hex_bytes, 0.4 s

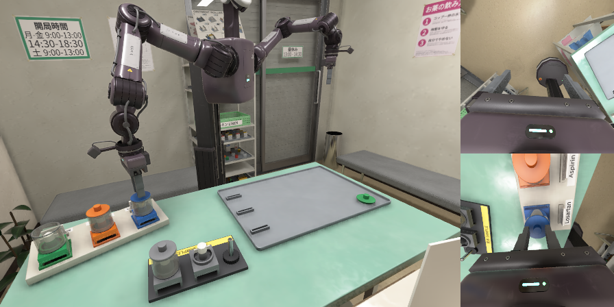R -291 324 586, 0 100 0, -59 0 80, 32. L 522 76 1239, 0 100 0, -38 0 -93, 110. Base. Camera 452, -2 35 94, 100 5 0

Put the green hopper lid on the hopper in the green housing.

68F72E56D800800800B647FE7FE800800800800000800800800
